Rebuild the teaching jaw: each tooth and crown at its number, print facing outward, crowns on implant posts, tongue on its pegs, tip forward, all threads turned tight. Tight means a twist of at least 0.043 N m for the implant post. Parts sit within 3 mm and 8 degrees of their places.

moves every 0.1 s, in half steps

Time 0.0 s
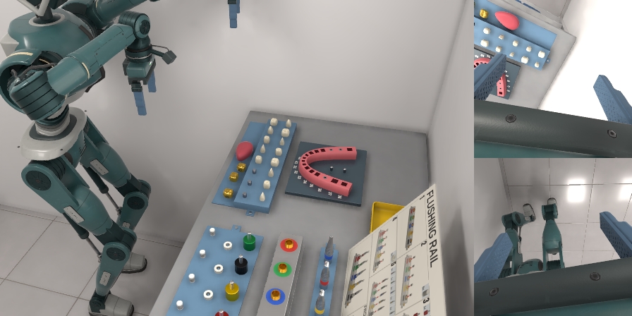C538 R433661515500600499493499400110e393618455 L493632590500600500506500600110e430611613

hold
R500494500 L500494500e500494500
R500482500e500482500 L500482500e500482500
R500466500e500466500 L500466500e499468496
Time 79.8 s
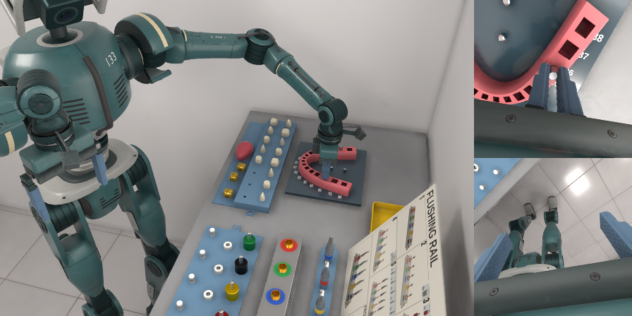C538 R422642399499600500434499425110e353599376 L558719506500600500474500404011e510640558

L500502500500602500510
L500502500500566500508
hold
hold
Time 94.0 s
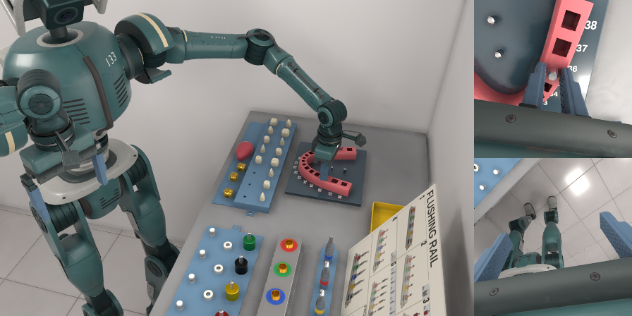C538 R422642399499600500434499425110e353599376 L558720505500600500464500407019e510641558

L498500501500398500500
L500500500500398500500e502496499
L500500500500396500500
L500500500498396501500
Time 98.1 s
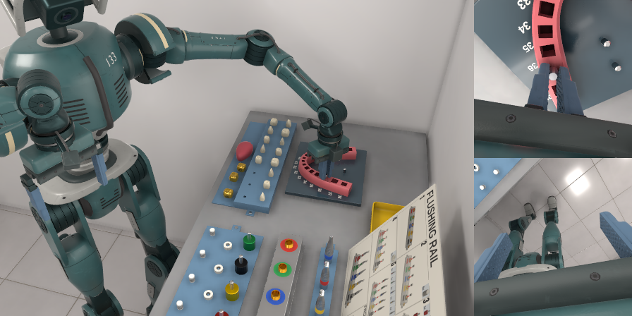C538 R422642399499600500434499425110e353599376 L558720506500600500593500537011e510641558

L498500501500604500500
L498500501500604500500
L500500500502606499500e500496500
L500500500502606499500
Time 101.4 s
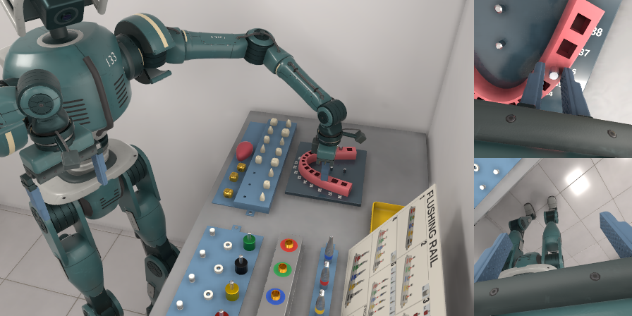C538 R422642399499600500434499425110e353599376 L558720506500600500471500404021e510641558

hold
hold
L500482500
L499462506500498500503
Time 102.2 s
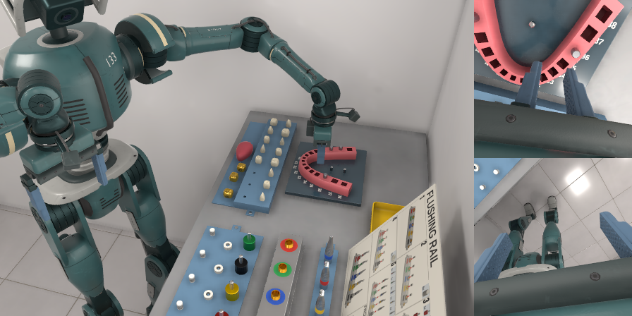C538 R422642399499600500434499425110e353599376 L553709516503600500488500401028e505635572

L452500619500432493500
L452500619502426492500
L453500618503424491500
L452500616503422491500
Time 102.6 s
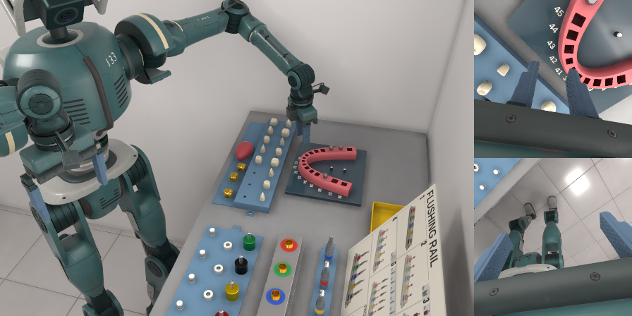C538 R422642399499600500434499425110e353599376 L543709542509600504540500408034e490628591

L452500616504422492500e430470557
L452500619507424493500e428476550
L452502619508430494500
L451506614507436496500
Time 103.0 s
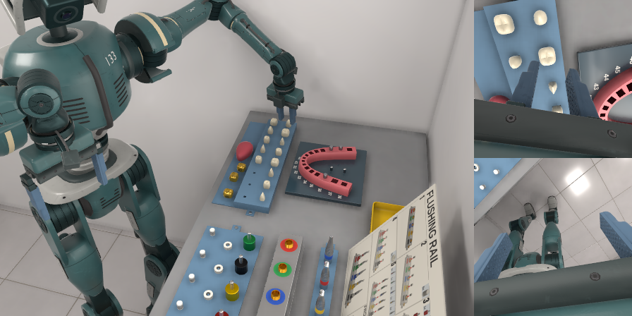C538 R422642399499600500434499425110e353599376 L532709567510599514583500444034e474622602

L458520595506450498500
L469532569504464499500
L483536540504478499500
L493532519502486499500
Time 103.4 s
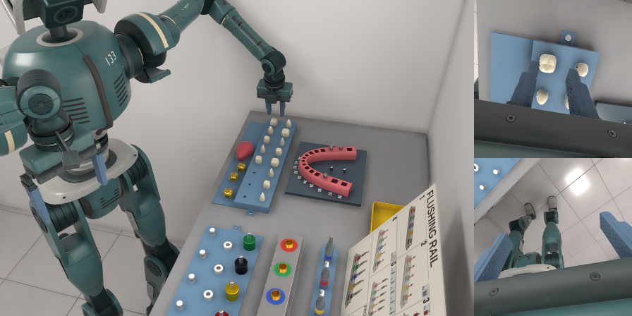C538 R422642399499600500434499425110e353599376 L525714582506598519595500469034e469619604

L499520506
hold
hold
hold
L495504496
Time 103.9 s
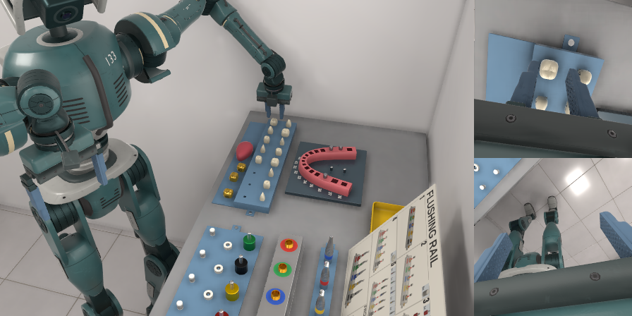C538 R422642399499600500434499425110e353599376 L525717583506598520596500473034e470620604

L489510495
L493516497
L499520498
L500520500
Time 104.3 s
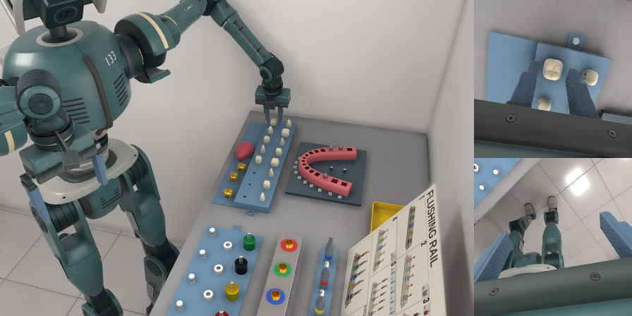C538 R422642399499600500434499425110e353599376 L524720583506598520596500473034e471620603

L500516500
L500510500
L500506500
L500504500
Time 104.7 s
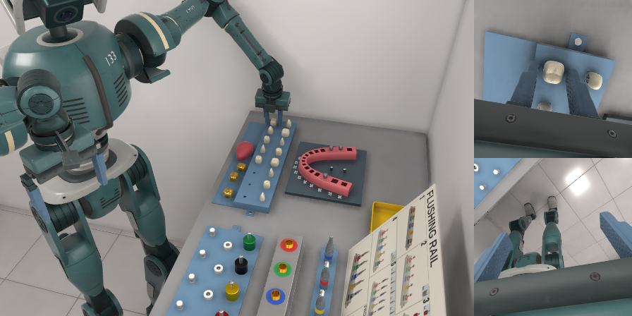C538 R422642399499600500434499425110e353599376 L524723583506598520596500473034e472621603

hold
hold
L500500500500500500466
hold
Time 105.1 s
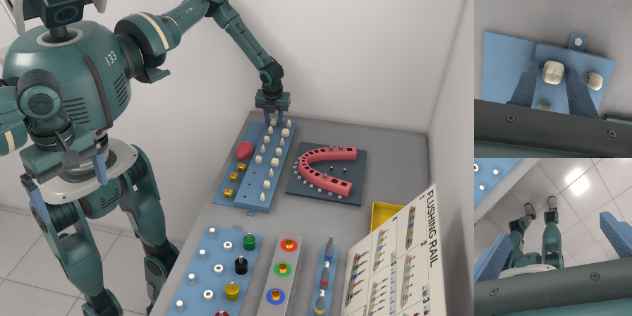C538 R422642399499600500434499425110e353599376 L524723583506598520596500473031e473621603

hold
hold
hold
hold
L500480500
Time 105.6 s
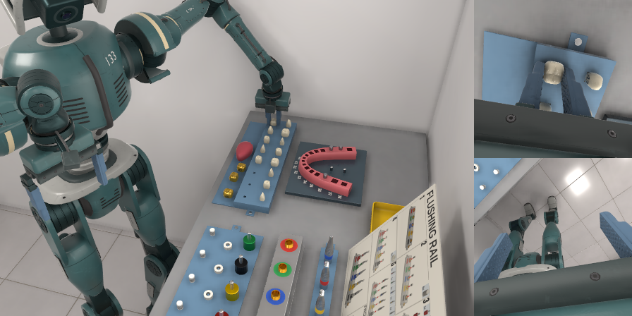C538 R422642399499600500434499425110e353599376 L524723583506598520596500473023e473621603

L501458497500498500500e478496510
L508436483500490500500e479500509
L521426462500482500500
L540446430500470500500
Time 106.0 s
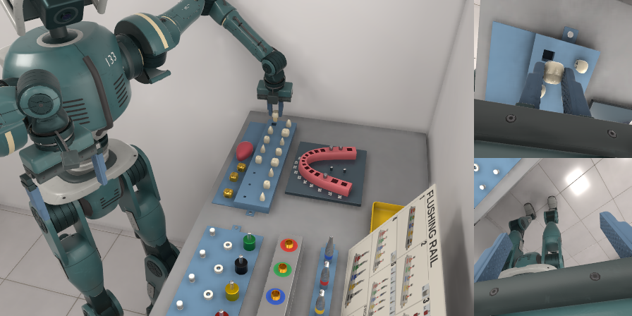C538 R422642399499600500434499425110e353599376 L526711579505598520598500479023e469620604

L554474401500460500500
L562494387500452500500
L560500385498448501500
L560502388500446500500
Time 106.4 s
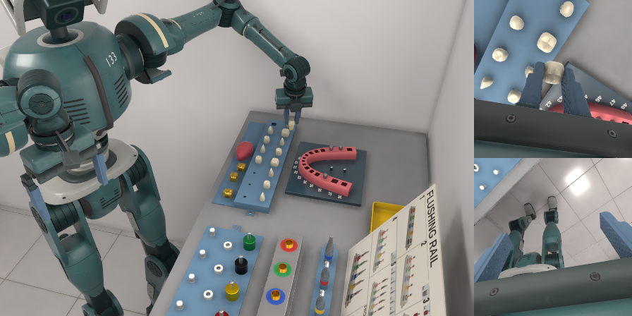C538 R422642399499600500434499425110e353599376 L538708557497598520599500513023e488627593

L560502388500442500500
L560502385499440498500
L560500385499442498500e567522398
L562500387499444498500
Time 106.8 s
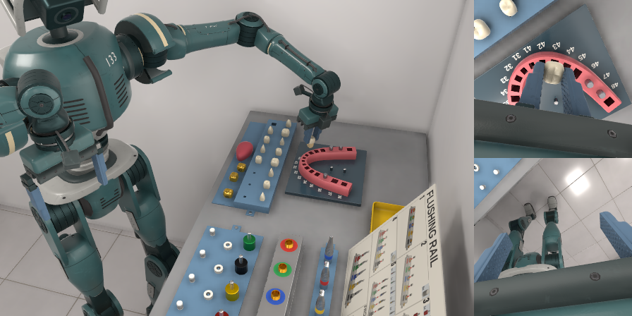C538 R422642399499600500434499425110e353599376 L551708532488598518585500553023e505634572

L563498388499446498500
L559502391500450500500
L557504395502458499500
L549506412501468497500
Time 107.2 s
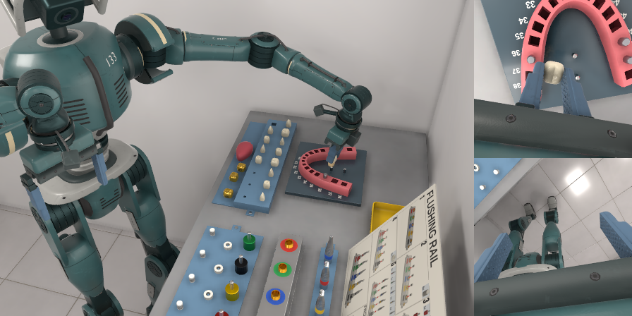C538 R422642399499600500434499425110e353599376 L563708512483598513563500578023e513639544

L538508431501478497500
L524516457499486498500
L514524478500492500500
L507522496
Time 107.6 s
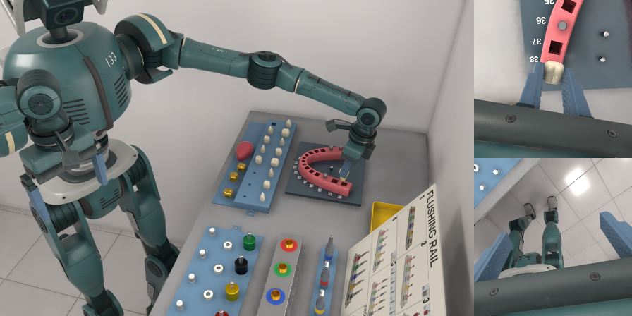C538 R422642399499600500434499425110e353599376 L570710498482598510550500587023e513642522

L502510499
hold
hold
hold
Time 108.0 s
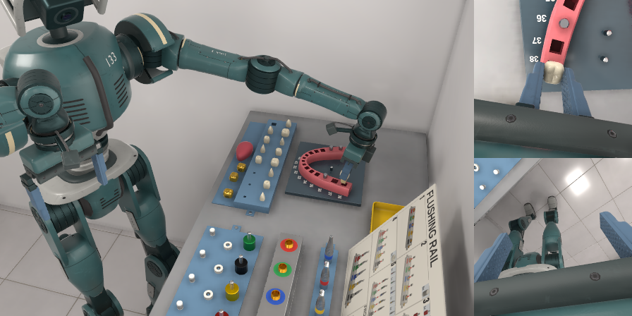C538 R422642399499600500434499425110e353599376 L570712498482598510549500587023e512643521

L503504501
L504508499
L500516500500502500500
L497518499
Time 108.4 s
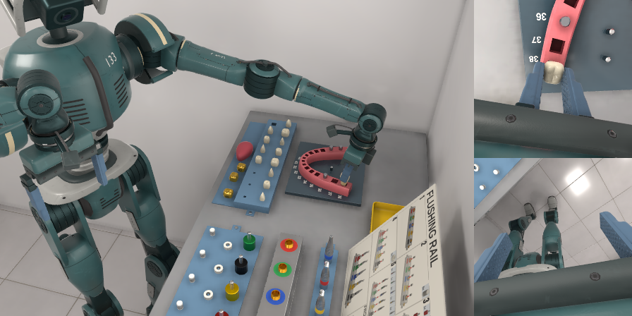C538 R422642399499600500434499425110e353599376 L571713498482598510550500587023e511644516

hold
hold
hold
L501496502e493500471
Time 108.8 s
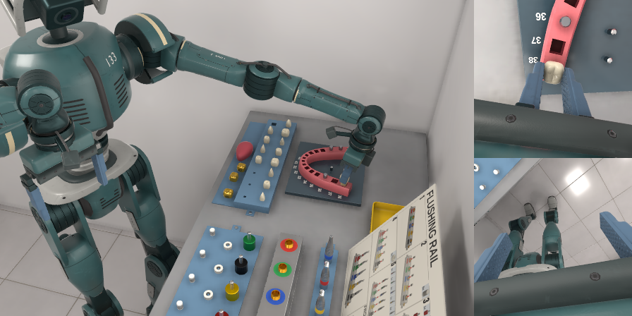C538 R422642399499600500434499425110e353599376 L571715498482598510550500587023e511645516

L499494503e489502455
L499494498503500501500e495498482
L500496500e508496519
Le508498523
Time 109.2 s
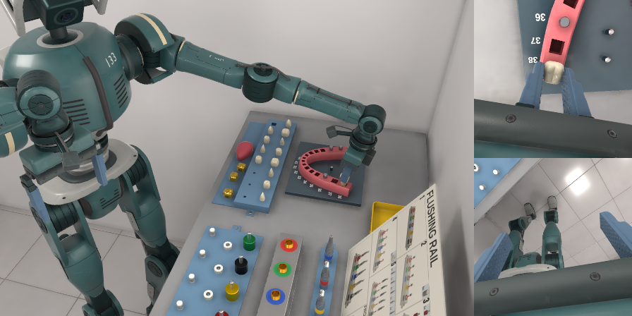C538 R422642399499600500434499425110e353599376 L571714498482598512550499587023e510645512

hold
hold
hold
hold
hold
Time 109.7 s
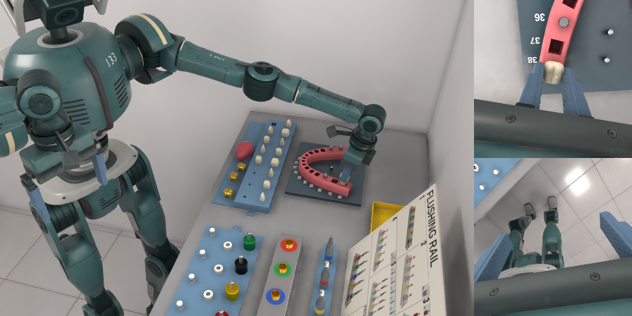C538 R422642399499600500434499425110e353599376 L571714498482598512550499587023e511644514

hold
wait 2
L500498500
L500494500e506496516
L500494500498502501500e502496513
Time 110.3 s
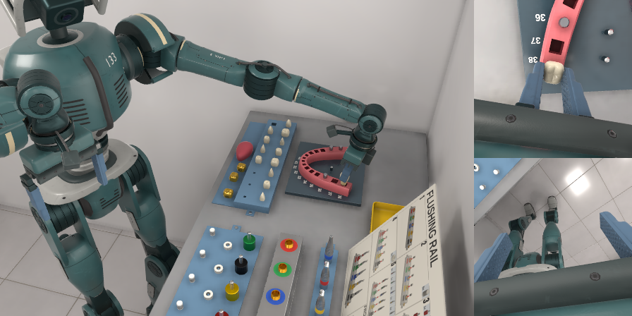C538 R422642399499600500434499425110e353599376 L571713498482598512550499587023e511644515

L498498501
L497500499
hold
hold
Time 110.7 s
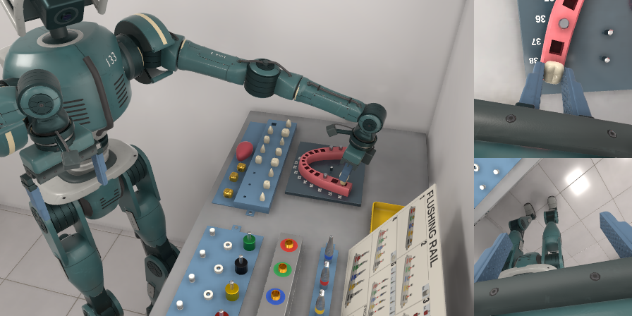C538 R422642399499600500434499425110e353599376 L570713498481598511551500586023e511644517

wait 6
L500502500
L500504500
L500506500
L500506500
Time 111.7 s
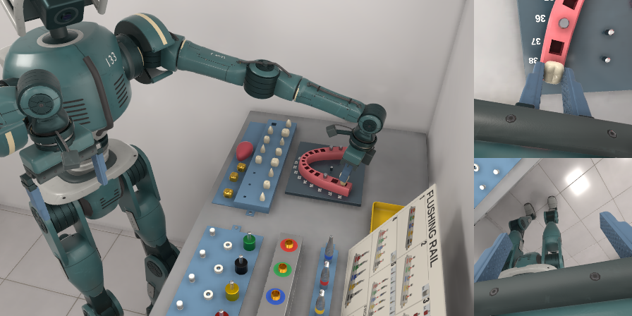C538 R422642399499600500434499425110e353599376 L570714498482598511551500586023e511644516

L497506499
hold
L497504502
hold
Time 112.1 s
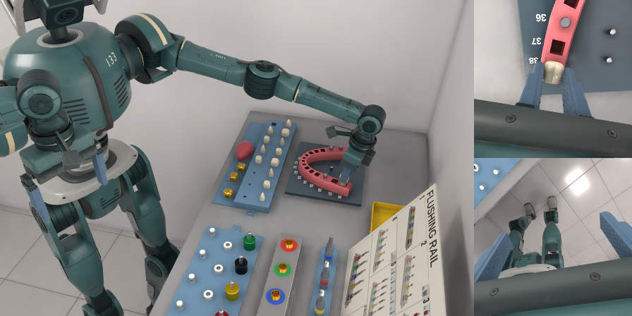C538 R422642399499600500434499425110e353599376 L570714498482598511551500586023e511645516

hold
hold
hold
hold
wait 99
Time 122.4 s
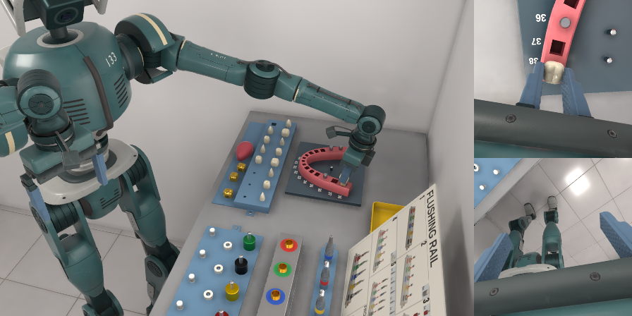C538 R422642399499600500434499425110e353599376 L570715498482598511551500586022e511645517

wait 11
L498492501
L500482500
L501484502
hold
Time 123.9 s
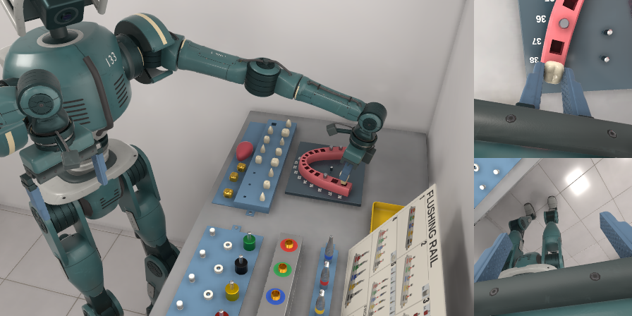C538 R422642399499600500434499425110e353599376 L570712498481598511551500586022e512643518

L500500500
hold
hold
hold
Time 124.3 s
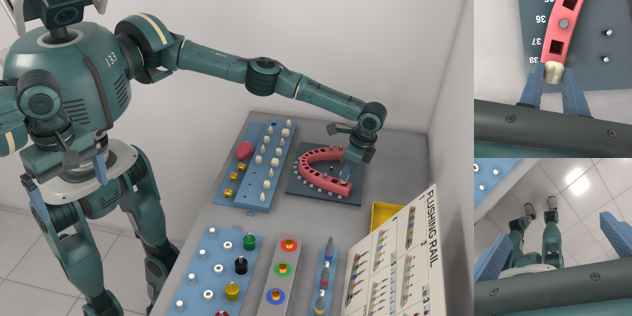C538 R422642399499600500434499425110e353599376 L570712498481598511551500586022e512643518

L498500501 B501501500
L494500502 B503502500
L491500504 B505502500
L488500503 B507503500
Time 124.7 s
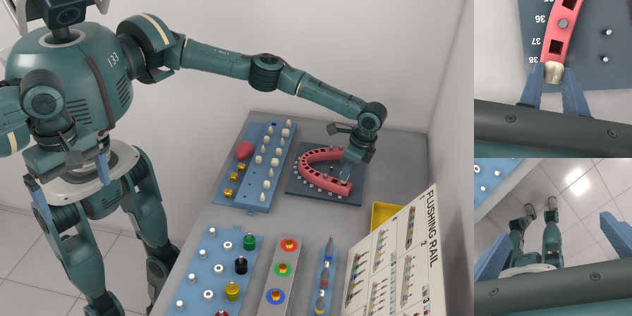C538 R423642399499600500434499425110e354599376 L570712498482598511551500586022e514643523

L486500504 B507503500
L488500503 B506503500
L492500503 B504502500
L496498501
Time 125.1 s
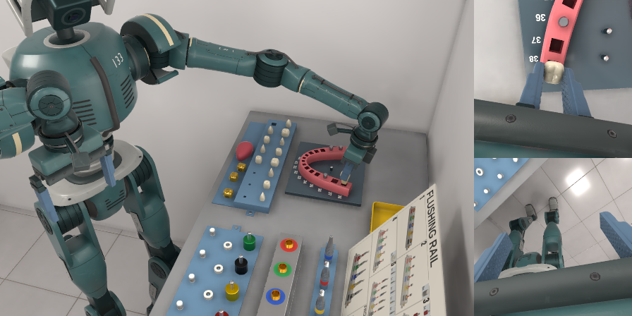C538 R426642398499600500434499425110e357599375 L571712498481598511551500586022e517643529

hold
hold
hold
hold
hold
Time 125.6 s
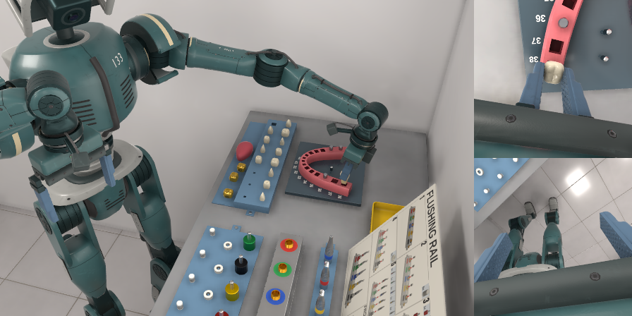C538 R426642398499600500434499425110e357599375 L570712498481598511551500586022e517643529

L502502499501500502500
L504504499502500503500
L503508501
L500510500
